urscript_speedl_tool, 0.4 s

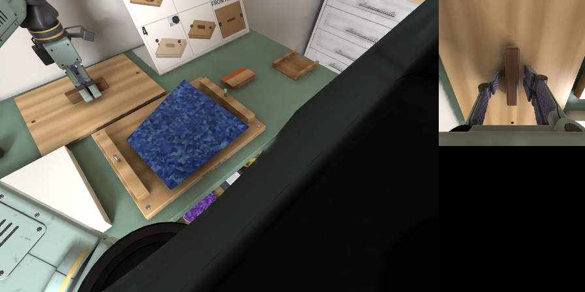R -379 385 462, 0 100 0, 67 0 -74, 46. Base. Head -41 56. Camera 419, 0 83 56, 100 0 0

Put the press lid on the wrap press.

speedl(in_tool([0.000, 0.000, 0.000, 0.00, 0.00, 0.00]), a=5)
rq_move(232)
set_base([0.000, 0.000, 0.000])
set_head([0.00, 0.00])
